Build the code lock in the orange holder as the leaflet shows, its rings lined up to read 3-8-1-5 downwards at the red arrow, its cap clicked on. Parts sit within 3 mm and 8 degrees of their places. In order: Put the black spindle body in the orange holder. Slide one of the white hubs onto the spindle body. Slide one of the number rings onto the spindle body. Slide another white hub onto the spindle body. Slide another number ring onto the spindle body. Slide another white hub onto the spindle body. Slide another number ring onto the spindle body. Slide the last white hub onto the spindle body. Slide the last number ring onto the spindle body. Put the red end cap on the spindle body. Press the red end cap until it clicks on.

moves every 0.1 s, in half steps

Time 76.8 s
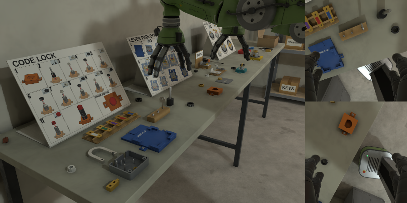C522 R585561532499600502600502492126t518426647i518574647m482574647r482426647e632525475 L516561478500600501583500555126t518574647i518426647m482426647r482574647e568507422

R502498498 L502498498
L498494490500498500500
L490490480500494502500
L478480464500488502500
L463466444500480500500
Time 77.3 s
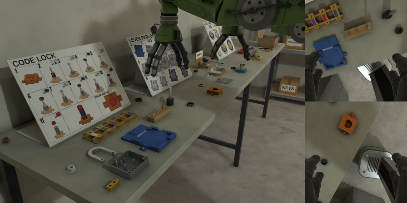C522 R585561532499600502600502492126t518426647i518574647m482574647r482426647e632524475 L513559475499600501581500559126t518574647i518426647m482426647r482574647e567507420

L453456428500474500500
L445450419500472500500
L443450415498470500500
L443450415498470500500
L445448417500470500500
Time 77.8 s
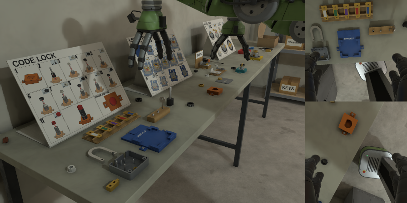C522 R585561532499600502600502492126t518426647i518574647m482574647r482426647e632524475 L497545452499600501560500580126t518574647i518426647m482426647r482574647e561502411

L445448417500470498500
L445448415498470498500
L445448413498470500500
L445450415498470500500
L445450415500470500500
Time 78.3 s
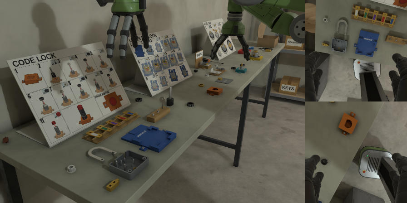C522 R585561532499600502600502492126t518426647i518574647m482574647r482426647e632524475 L484533431500600500538500592126t518574647i518426647m482426647r482574647e552492402

L447448415500470502500
L447448413498470502500
Re498502502 L447448415498470500500e462434466
L447448417500468500500
L449450419500470502500
